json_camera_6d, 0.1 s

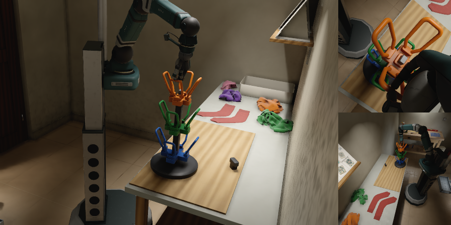R 27 -130 1353, -37 92 -13, 29 25 92, 1, tips 18 34 107, 19 54 108, 7 45 63. Base. Camera 1727, 7 -92 -39
{"arm": {"position": [0.027, -0.130, 1.353], "rotation": [-0.879, -0.307, 0.365, 0.294, 0.252, 0.922], "gripper": 0.001, "thumb": [0.018, 0.034, 0.107], "index": [0.019, 0.054, 0.108], "middle": [0.007, 0.045, 0.063]}, "base": [0.000, 0.000, 0.000]}

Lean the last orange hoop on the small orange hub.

{"arm": {"position": [0.027, -0.130, 1.352], "rotation": [-0.879, -0.307, 0.365, 0.295, 0.252, 0.922], "gripper": 0.003, "thumb": [0.018, 0.031, 0.107], "index": [0.019, 0.056, 0.108], "middle": [0.007, 0.045, 0.063]}, "base": [0.000, 0.000, 0.000]}
